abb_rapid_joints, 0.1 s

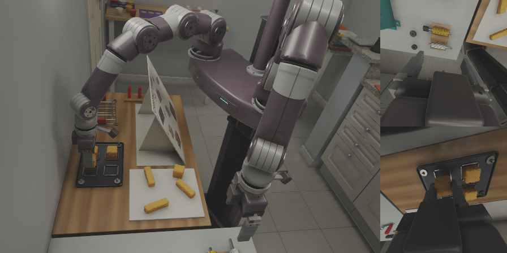R joints -11 76 9 56 0 40 35, 563 -89 73, -1 -1 -100, -40 -92 1, 39. L joints 37 23 31 102 0 25 -61, 344 405 226, -1 0 -100, -40 -92 1, 94. Torso joints 894. Base. Camera 753 642 822, -51 -61 -61, -83 54 15
T_ROB_R: MoveAbsJ [-11.3,76.2,8.5,56.0,-0.3,39.9,35.2], vmax, fine, tool0;
T_ROB_R: g_MoveTo 39.0;
T_ROB_L: MoveAbsJ [37.2,22.6,30.5,101.7,-0.2,25.5,-60.8], vmax, fine, tool0;
T_ROB_L: g_MoveTo 94.0;
Set_torso [893.8];
Set_base [0.0,0.0,0.0];

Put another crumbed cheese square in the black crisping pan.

T_ROB_R: MoveAbsJ [-11.4,80.8,8.0,52.3,-0.3,39.5,35.3], vmax, fine, tool0;
T_ROB_R: g_MoveTo 36.5;
